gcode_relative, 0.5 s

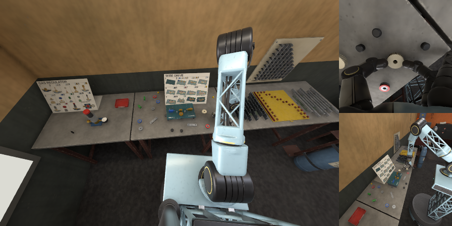R 568 -202 863, 0 0 -100, -71 -70 0, 34, tips 0 -30 158, 30 124 158, 0 27 160, -30 120 161. Base. Camera 11 208 1771, 56 4 -83, 7 -100 0

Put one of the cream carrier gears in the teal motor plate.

G91 G1 X1.5 Y9.6 Z19.6 A0.0 B0.0 C-1.0 S18.8
M100 (thumb) 0.0 3.0 -0.5
M100 (index) 0.0 -11.9 8.5
M100 (middle) 0.0 -3.7 -0.8
M100 (ring) 0.0 -8.2 6.9
